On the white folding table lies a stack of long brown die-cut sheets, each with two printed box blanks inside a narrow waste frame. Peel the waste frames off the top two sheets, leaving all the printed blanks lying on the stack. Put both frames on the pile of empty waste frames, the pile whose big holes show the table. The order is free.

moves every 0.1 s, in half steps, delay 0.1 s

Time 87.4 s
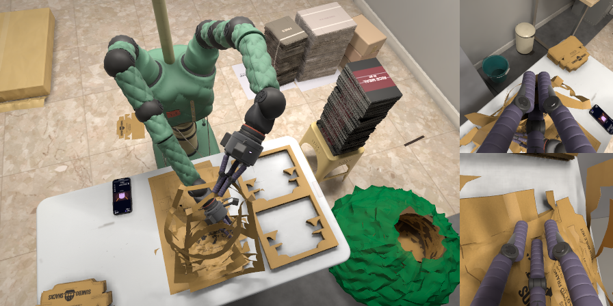C561 R515806326561552440537415463022e432724418 L501670319453547426417448520005e513658448

R499494506 L492516490
R499478506 L489526483
R499456506 L486532479
R497438504 L486532479
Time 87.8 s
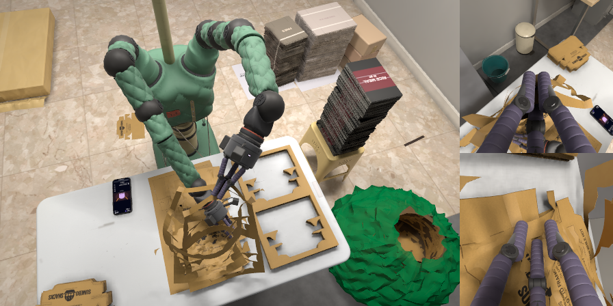C561 R515805326561553440538415463023e432722419 L500673316453548426417448520005e512661446

R488432489500502500500 L487524483
R479438471500504500500 L490520490
R464458446500506500500
R451474422500508500500
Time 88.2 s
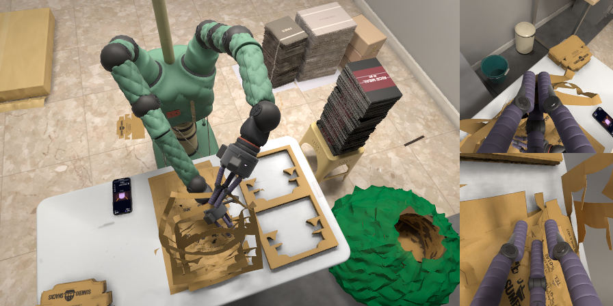C561 R513796324560553440537415462023e430715417 L498677313453547426417448520005e511663444

R440484408500510500500 L498500502
R435490403500510500500
R436494405500512500500
R440502414500510500500
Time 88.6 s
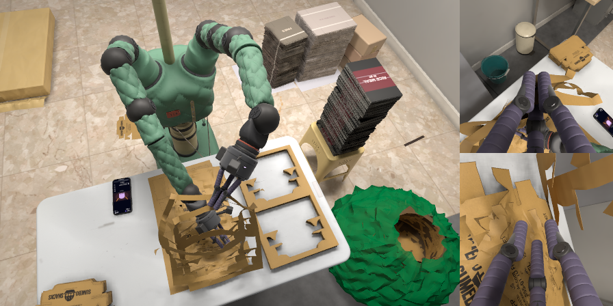C561 R505794309557553437535415460023e427713407 L498678313453547426417448520005e511664444

R456520438500508500500
R471538463 L499498504
R485548485
R493548496
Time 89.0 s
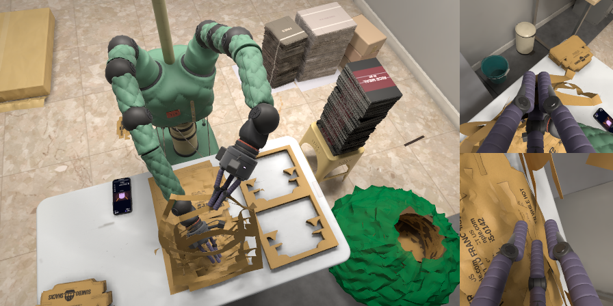C561 R498798299554553435534415459023e426718402 L498678313453547426417448520005e511664444

R498542502
R497536504
R499530506
R499522506
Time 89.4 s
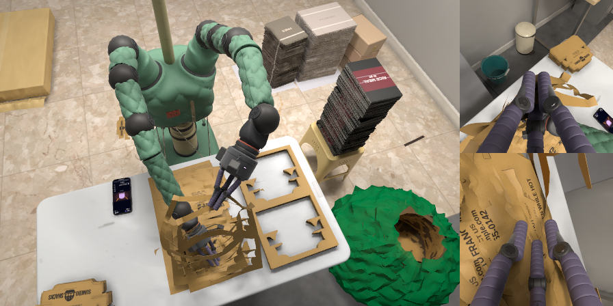C561 R498805299554553435534415459023e427724402 L498678313453547426417448520005e511664443

R499516506
hold
hold
hold
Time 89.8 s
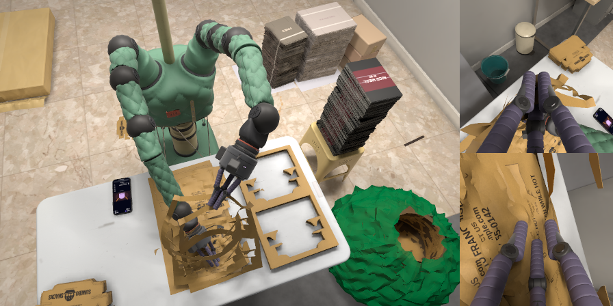C561 R497806298554552434533415460022e427726402 L498678313453547426417448520005e511664443

hold
hold
hold
hold
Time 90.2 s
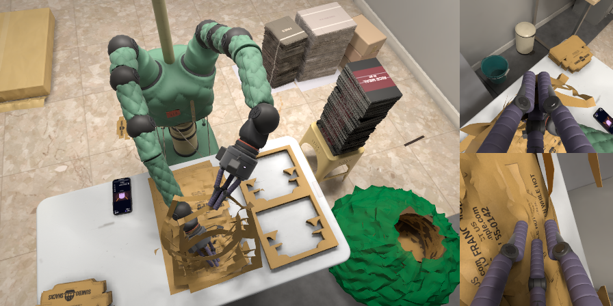C561 R497806298554552434533415459022e427726402 L498678313453547426417448520005e511664443

L502498502
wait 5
L496490507
L496482511498500500500
L490466518496500497500
L487452524
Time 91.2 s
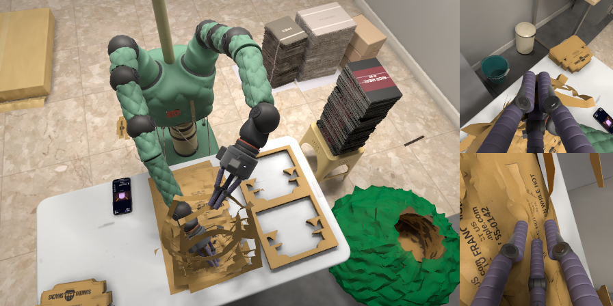C561 R497806298554552434533415459022e427726402 L498676313453547425417449520005e511663444

L484438529495502497500
L483434533495502497500
L484434536495502497500
L486438536
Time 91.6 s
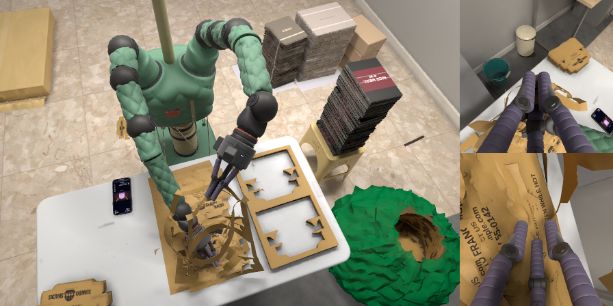C561 R497806298554552434533415459022e427726402 L495668317453546425416450522005e510656449

L489442534496500497500
L491446535
L490450537498502498500
L491452535498502500500
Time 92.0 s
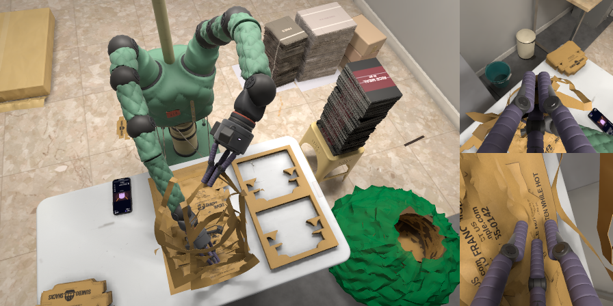C561 R497806298554552434533415460022e427726402 L494659322454545424415452523005e510651454

L491454535498502500500
L491456531
L492464527498500498500
L496472520
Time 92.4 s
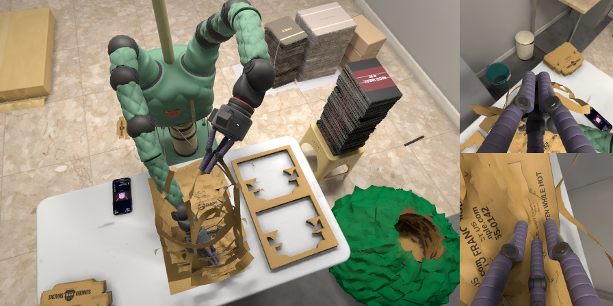C561 R497806298554552434533415460022e427726402 L493653327453544424416452524005e510647459

L497484514
L498490508498500500500
hold
hold
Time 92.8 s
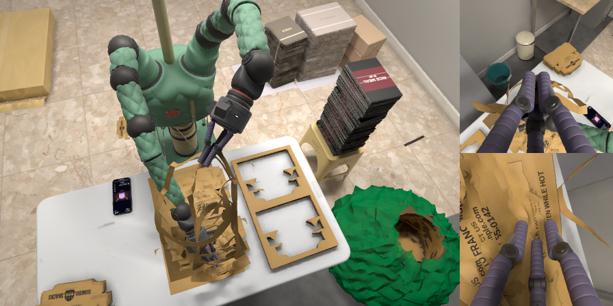C561 R497806298554552434533415460022e427726402 L492651329453544423415453524005e510646460

L500496502
hold
hold
hold
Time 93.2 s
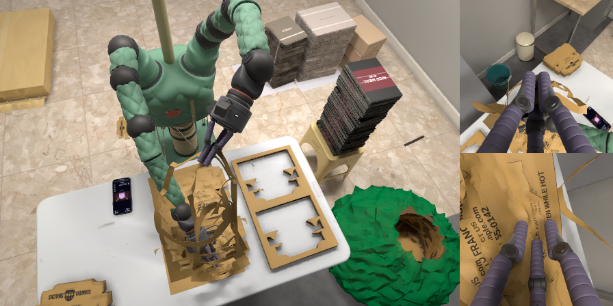C561 R497806298554552434533415460022e427726402 L492650329453544423415453525005e510646460

hold
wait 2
L503494505
L508490510
L517484518498500498500
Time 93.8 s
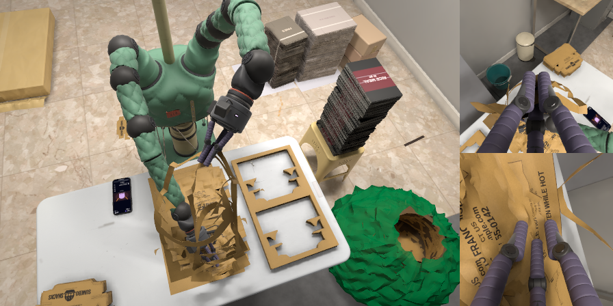C561 R497806298554552434533415460022e427726402 L492650329453544423415453525005e510646460

L525478526496502497500
L532472531
L538468534496502497500
L541466537497502495500
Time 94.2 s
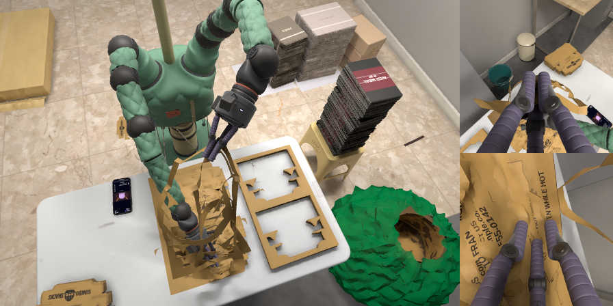C561 R497806298554552434533415460022e427726402 L496647333453543423415454526005e512644464

L543466538497502495500
L541468537497502495500
L541470537496502497500
L540470535496502497500
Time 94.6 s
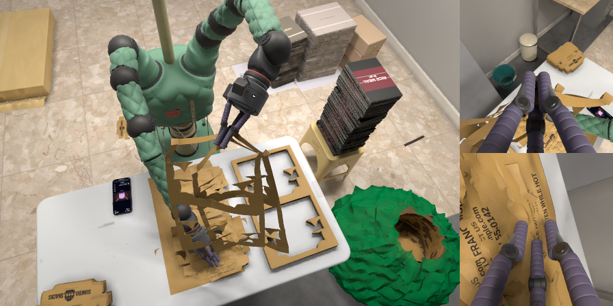C561 R497806298554552434533415460022e427726402 L503642338454543423414457527005e515642468

L536472532496502497500
L527478526
L519484518498500498500
L512488513
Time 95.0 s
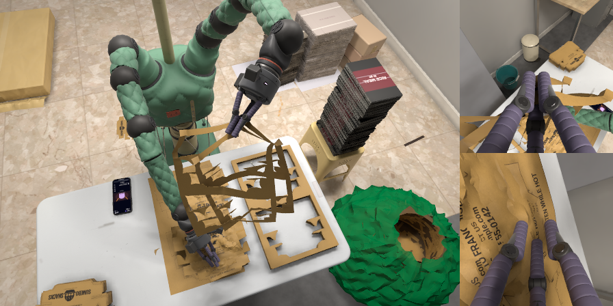C561 R497806298554552434533415460022e427726402 L508639343453542422414458529005e517641471

hold
L502496502498500500500
hold
L498498502
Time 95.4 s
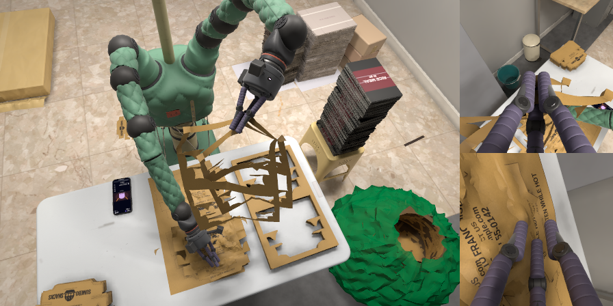C561 R497806298554552434533415460022e427726402 L510638344454542422414459529005e517641472

hold
hold
hold
hold
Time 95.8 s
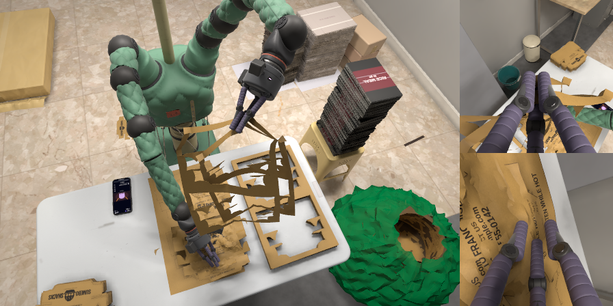C561 R497806298554552434533415460022e427726402 L510638344454542422414459529005e517641472

hold
hold
hold
hold
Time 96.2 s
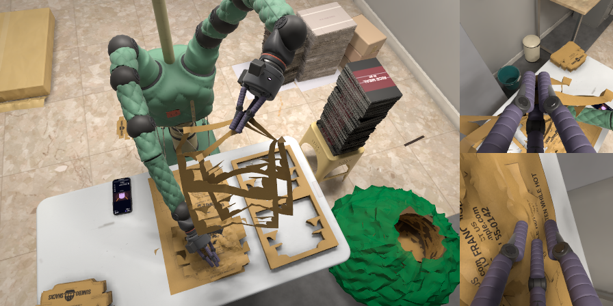C561 R497806298554552434533415460022e427726402 L510638344454542422414459529005e517641472

hold
hold
hold
hold
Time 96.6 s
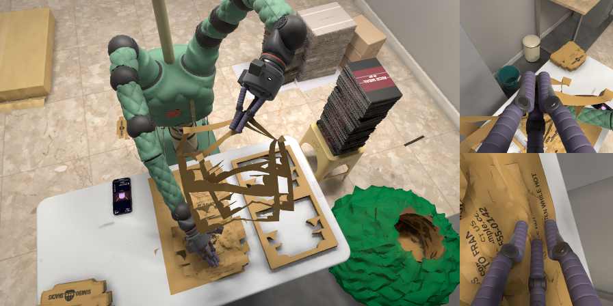C561 R497806298554552434533415460022e427726402 L510638344454542422414459529005e517641472

hold
hold
hold
hold
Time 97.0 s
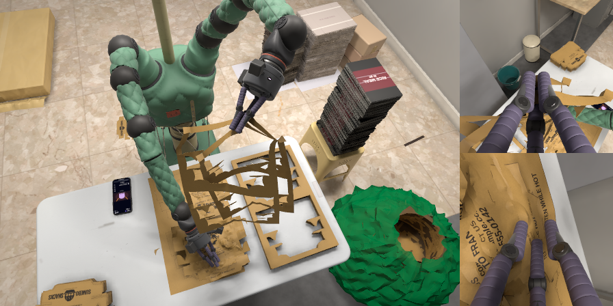C561 R497806298554552434533415460022e427726402 L510638344454542422414459529005e517641472

hold
hold
hold
hold
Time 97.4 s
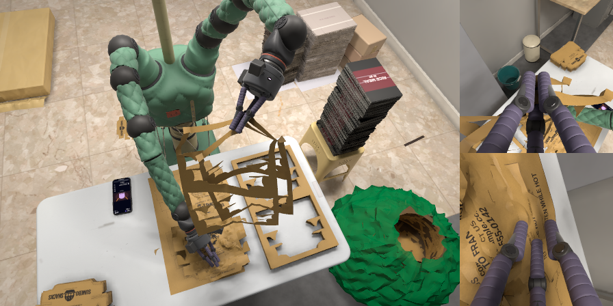C561 R497806298554552434533415460022e427726402 L510638344454542422414459529005e517641472

hold
hold
hold
hold
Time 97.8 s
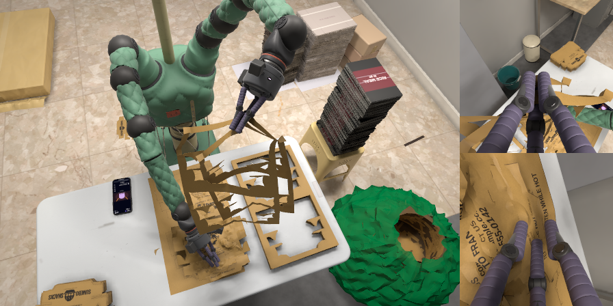C561 R497806298554552434533415460022e427726402 L510638344454542422414459529005e517641472

hold
hold
hold
hold
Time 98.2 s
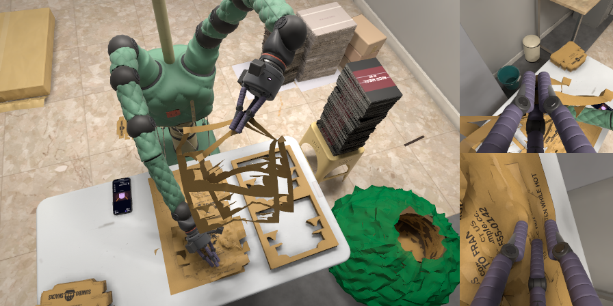C561 R497806298554552434533415460022e427726402 L510638344454542422414459529005e517641472

hold
hold
hold
hold
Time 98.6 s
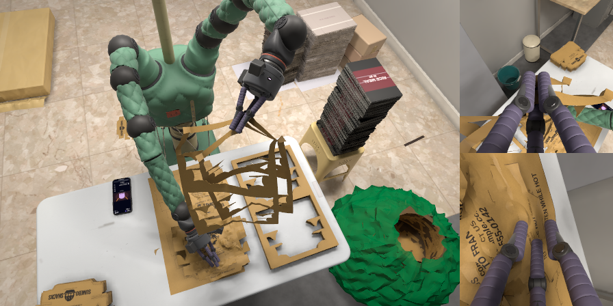C561 R497806298554552434533415460022e427726402 L510638344454542422414459529005e517641472

hold
hold
hold
hold
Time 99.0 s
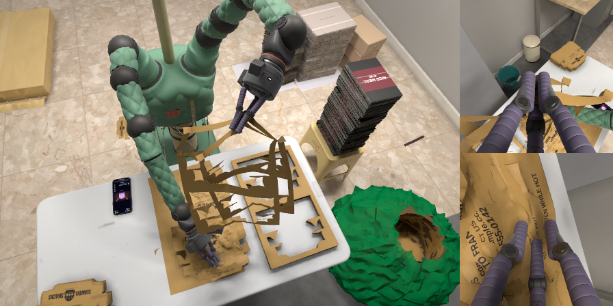C561 R497806298554552434533415460022e427726402 L510638344454542422414459529005e517641472

hold
hold
hold
hold
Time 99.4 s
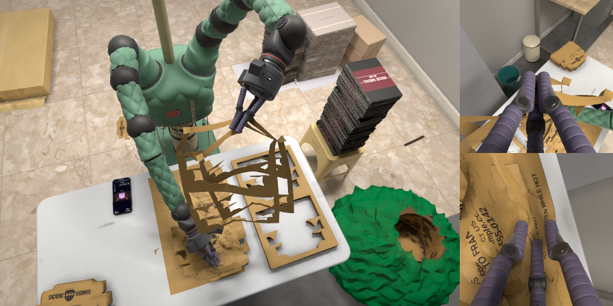C561 R497806298554552434533415460022e427726402 L510638344454542422414459529005e517641472

hold
hold
hold
L500498502
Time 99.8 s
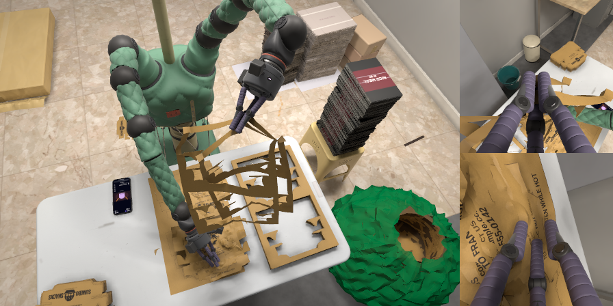C561 R497806298554552434533415460022e427726402 L510638344454542422414459529005e517641472

L508498502
L520498502498498502500
L542500505495494505500
L564500507492492509500
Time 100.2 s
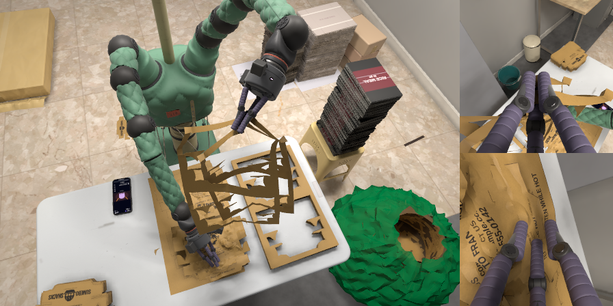C561 R497806298554552434533415460022e427726402 L512638344454541421414458529005e518641472

L588502510489490512500
R500508510 L604502512487488512500
R500500510 L612504511487486514500
R500486510502500502500 L614506510487486514500
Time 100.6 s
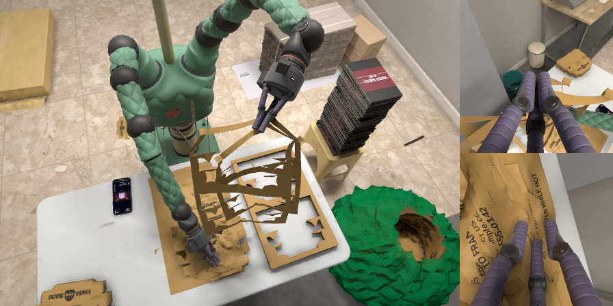C561 R497806298554552434533415460022e427726402 L527639345456533416415454526005e523641475

R500464510e497460495 L611510505487486514500
R498440510 L609516498487486512500
R487422512502500502500 L603528487487486512500
R472418519504502503500 L597538475490488510500
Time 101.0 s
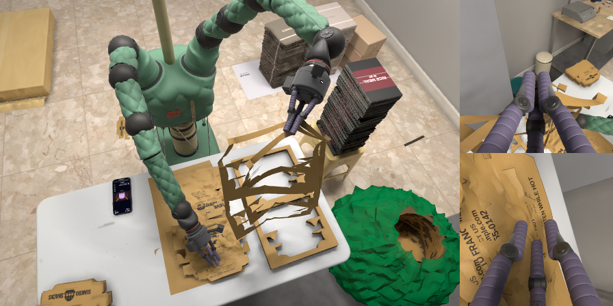C561 R497798299554553435534415459023e426719401 L546642344461523411417449523005e529645476

R442428533505502503500 L593548464490488510500
R412440547509502506500 L590550460490488510500
R388448558511502506500 L584550462490488510500
R374452566511502508500 L574544467490490508500
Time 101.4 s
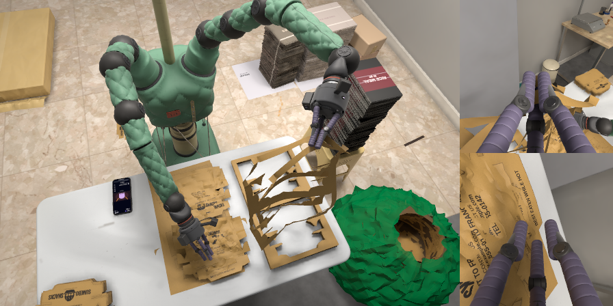C561 R487790304551557436536418456023e418704404 L559649339465518408418446521005e535653469

R367456570511502508500 L556534475492492507500
R364458572512502509500e409394524 L539522482
R364458572512502509500 L522510490
R365458570512502509500
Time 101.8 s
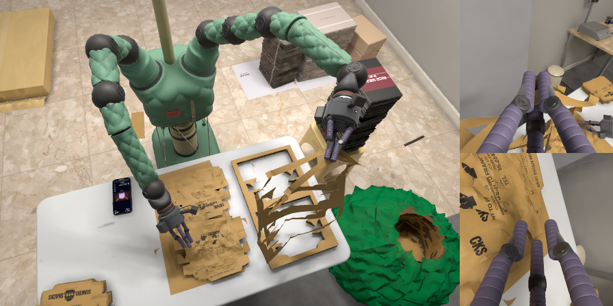C561 R466783314548563438539422451023e404688409 L567654335467514407419445520005e538661464

R365458570512502509500
R365458570512504509500
R367458568512504509500 L497498504
R372460565511504508500
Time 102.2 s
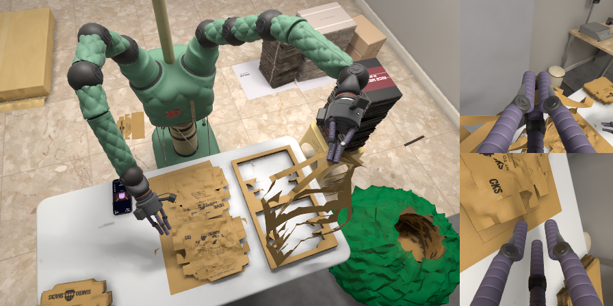C561 R446777324544568441541427446023e390673415 L568654335467514407419445520005e539661463

R392466557511502508500
R417474544
R449484528
hold
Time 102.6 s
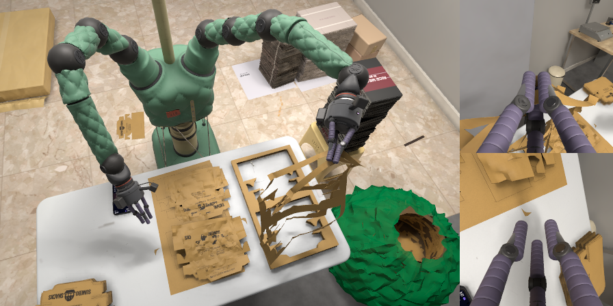C561 R431773331541572444543430442023e382664419 L568655335467514407419445520005e539661463

R490496508
hold
hold
hold
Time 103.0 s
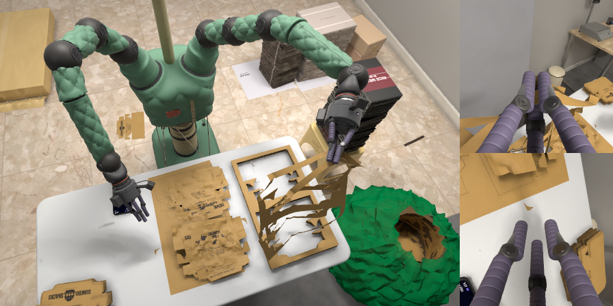C561 R430773332541572444543431442023e381663420 L568655335467514407419445520005e538661463

hold
hold
L497496504
hold
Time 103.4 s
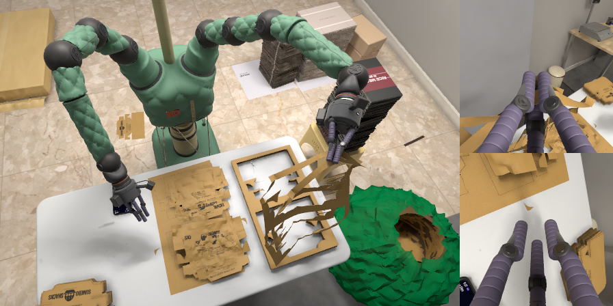C561 R430773332541572444543431442023e381663419 L568655335467514407419445520005e538661463

hold
hold
hold
hold
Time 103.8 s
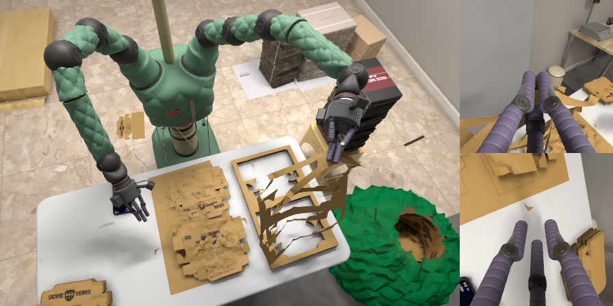C561 R430773332541572444543431442023e381663419 L567654335467514407419445520005e538661463

hold
hold
hold
hold
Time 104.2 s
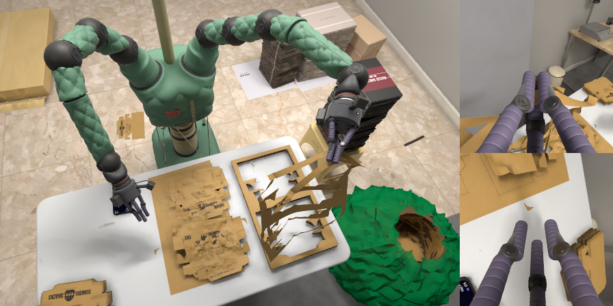C561 R430773332541572444543431442023e381663419 L567654335467514407419445520005e538661463

hold
hold
hold
hold
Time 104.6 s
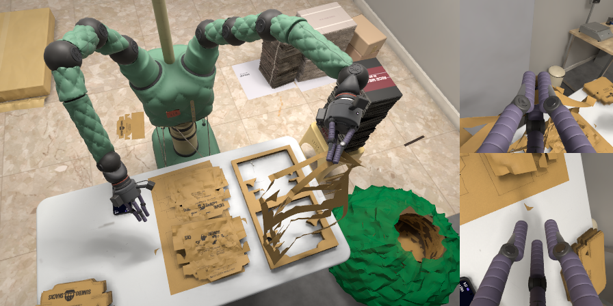C561 R430773332541572444543431442023e381663419 L567655335467514407419445520005e538661463

hold
hold
hold
hold
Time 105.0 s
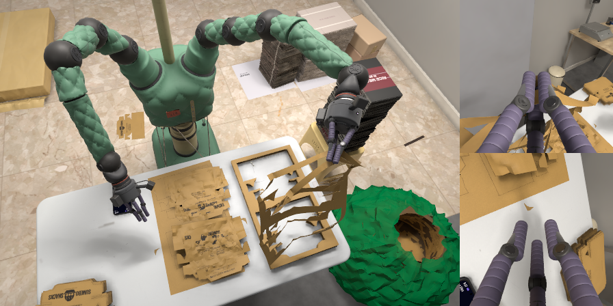C561 R430773332541572444543431442023e381663419 L567655335467514407419445520005e538661463

hold
hold
hold
hold
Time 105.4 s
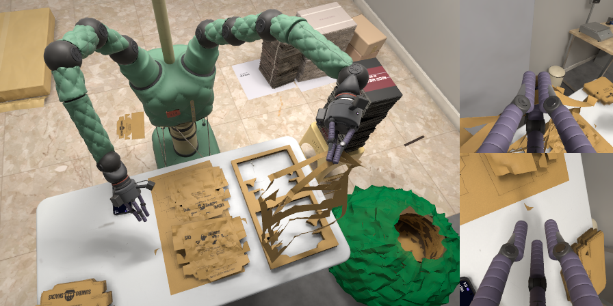C561 R430773332541572444543431442023e381663419 L567655335467514407419445520005e538661463

hold
hold
hold
hold
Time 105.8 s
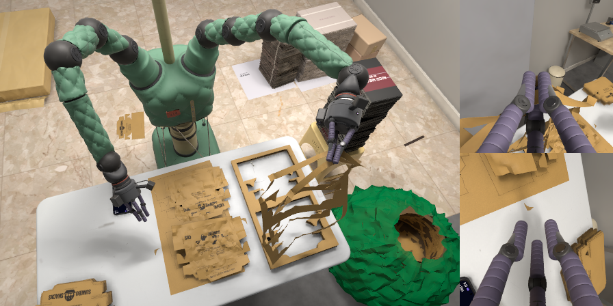C561 R430773332541572444543431442023e381663419 L567655335467514407419445520005e538661463

hold
hold
hold
hold
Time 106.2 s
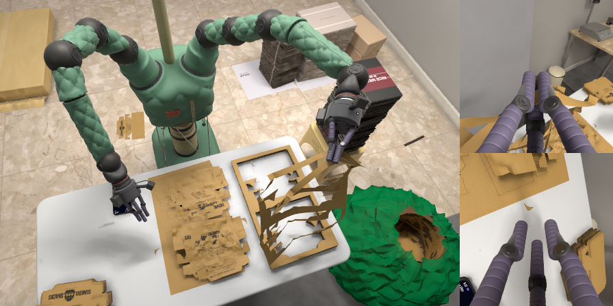C561 R430773332541572444543431442023e381663419 L567655335467514407419445520005e538661463

hold
hold
hold
hold
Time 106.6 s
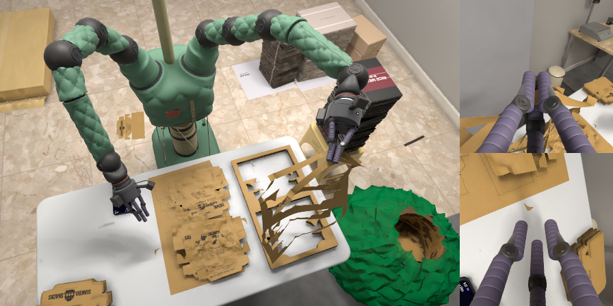C561 R430773332541572444543431442023e381663419 L567655335467514407419445520005e538661463

hold
hold
hold
hold
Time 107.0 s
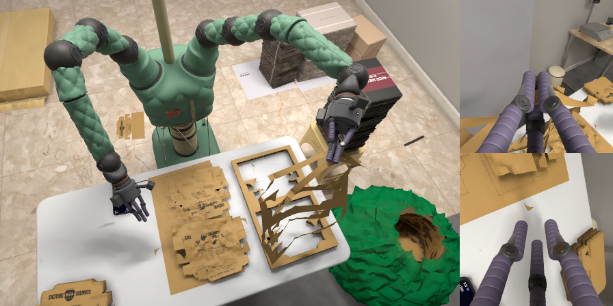C561 R430773332541572444543431442023e381663419 L567655335467514407419445520005e538661463

hold
hold
hold
hold
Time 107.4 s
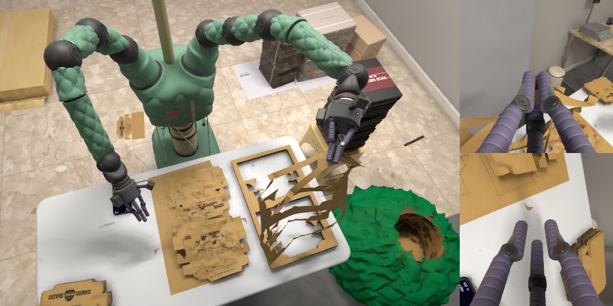C561 R430773332541572444543431442023e381663419 L567655335467514407419445520005e538661463

hold
hold
hold
hold
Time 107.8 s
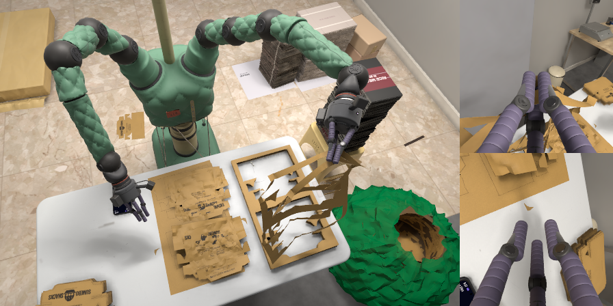C561 R430773332541572444543431442023e381663419 L567655335467514407419445520005e538661463

hold
hold
hold
hold
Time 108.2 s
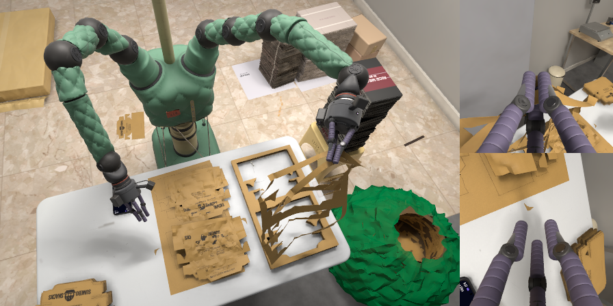C561 R430773332541572444543431442023e381663419 L567655335467514407419445520005e538661463

hold
hold
hold
hold
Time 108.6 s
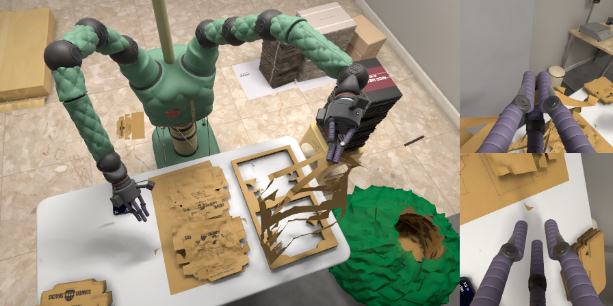C561 R430773332541572444543431442023e381663419 L567655335467514407419445520005e538661463

hold
hold
hold
hold
